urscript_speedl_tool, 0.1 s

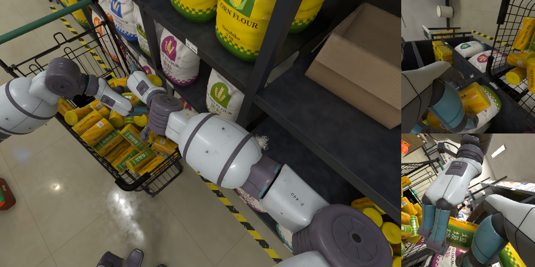R -172 583 482, 4 76 65, -71 -44 55, 77, tips 22 9 153, 29 107 155, 6 107 154. L -210 628 472, 48 55 68, -63 -32 70, 51, tips 22 -23 153, 30 -94 154, 6 -95 154. Base. Camera 1675, 1 89 46, 100 -2 0

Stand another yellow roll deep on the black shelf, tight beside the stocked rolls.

speedl(in_tool([0.000, 0.000, 0.000, 0.00, 0.00, 0.00]), a=5) # right
rq_move(99) # right
set_thumb([0.000, 0.027, 0.000]) # right
set_index([0.001, -0.023, 0.000]) # right
set_middle([0.000, -0.024, 0.000]) # right
speedl(in_tool([0.000, 0.000, 0.000, 0.00, 0.00, 0.00]), a=5) # left
rq_move(176) # left
set_thumb([0.000, 0.000, 0.000]) # left
set_index([0.000, 0.000, 0.000]) # left
set_middle([0.000, 0.000, 0.000]) # left
set_base([0.000, 0.000, 0.00])
